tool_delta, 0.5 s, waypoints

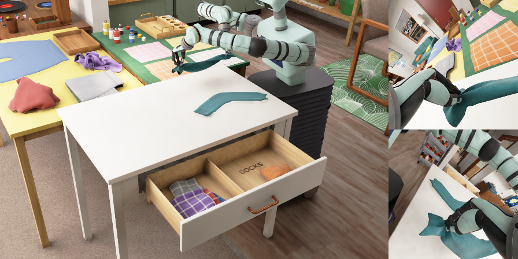R 190 866 2043, 0 100 0, 11 0 -99, 0, tips 11 32 105, 19 39 105, 3 42 105. L -58 866 1905, 1 100 0, 89 -1 -46, 0, tips 12 -30 105, 17 -42 105, 4 -41 105. Base. Camera 1853, 1 55 84, 100 -2 0

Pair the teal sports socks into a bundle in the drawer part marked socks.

R504508499500499500500t504524489i497487493m501493496 L495507499501500499501t503476490i499515493m501507496 B482619498
